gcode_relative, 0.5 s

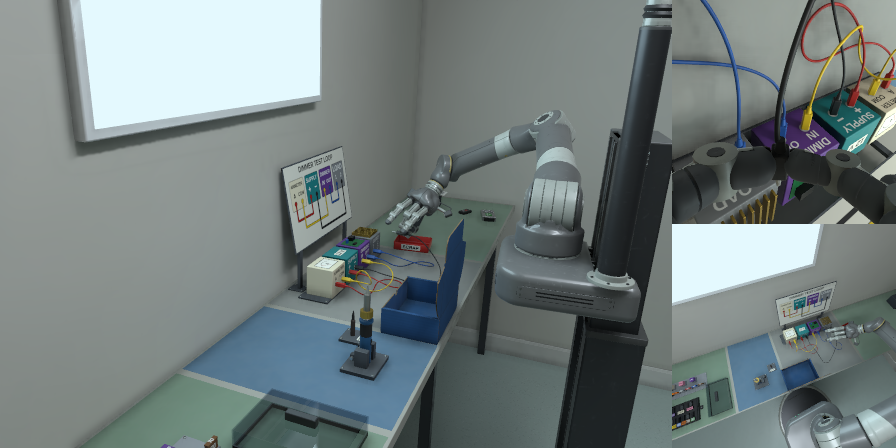R 491 -397 923, 41 56 -72, 1 79 62, 5, tips 0 -18 157, 30 88 179, 0 11 161, -30 88 179. Base. Camera 135 1336 1506, 31 -90 -30, -94 -33 2

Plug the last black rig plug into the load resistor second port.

G91 G1 X37.7 Y-37.5 Z-69.2 A3.8 B0.8 C-1.6 S0.0
M100 (thumb) 0.0 7.0 -6.4
M100 (index) 0.0 3.3 -1.3
M100 (middle) 0.0 -9.5 -11.5
M100 (ring) 0.0 2.6 -1.2
